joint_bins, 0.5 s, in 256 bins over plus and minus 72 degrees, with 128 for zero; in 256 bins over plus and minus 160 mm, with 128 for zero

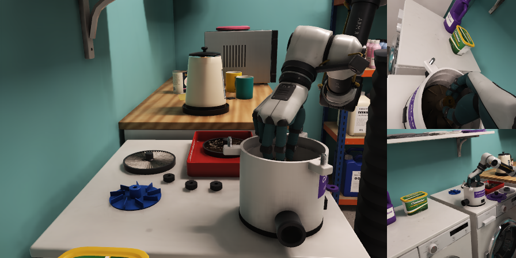R joints 10 9 109 -3 -84 18, 479 -301 121, 0 -1 -100, 96 -29 0, 21, tips 15 28 124, 24 64 125, 6 64 125, -10 40 57, -21 41 52. Torso joints 460. Base. Camera 1071 -185 354, -86 -43 -28, -44 90 -3

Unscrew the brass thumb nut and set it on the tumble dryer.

138 158 114 215 122 43 15 128 129 128 128 128 128 128 128 128 128 129 127 128 128 128 128 128 128 128
